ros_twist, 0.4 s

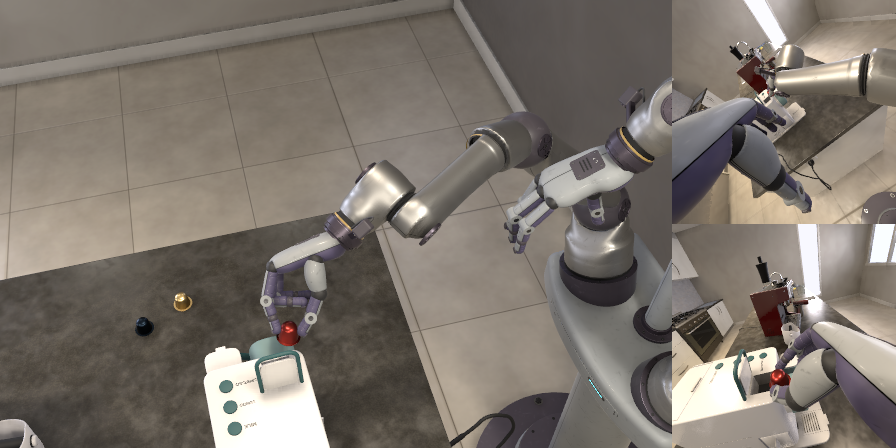R 718 26 298, 34 67 -66, 91 -41 5, 5, tips 16 30 136, 24 68 138, 5 35 95, -11 30 85. L 316 54 422, 0 0 -100, -99 13 0, 106, tips 17 12 136, 28 -115 137, 5 -116 138, -18 -116 134. Camera 791 680 1291, -15 -63 -76, -96 28 -4

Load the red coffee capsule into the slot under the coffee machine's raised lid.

right_twist: {linear: {x: 0.034, y: 0.044, z: -0.005}, angular: {x: 0.01, y: 0.00, z: -0.01}}
right_gripper: {position: 0.003}
right_thumb: {thumb_x: 0.000, thumb_y: 0.000, thumb_z: 0.000}
right_index: {index_x: 0.000, index_y: 0.000, index_z: 0.000}
right_middle: {middle_x: 0.000, middle_y: 0.000, middle_z: 0.000}
right_ring: {ring_x: 0.000, ring_y: 0.000, ring_z: 0.000}
left_twist: {linear: {x: 0.000, y: 0.000, z: 0.000}, angular: {x: 0.00, y: 0.00, z: 0.00}}
left_gripper: {position: 0.106}
left_thumb: {thumb_x: 0.000, thumb_y: 0.000, thumb_z: 0.000}
left_index: {index_x: 0.000, index_y: 0.000, index_z: 0.000}
left_middle: {middle_x: 0.000, middle_y: 0.000, middle_z: 0.000}
left_ring: {ring_x: 0.000, ring_y: 0.000, ring_z: 0.000}
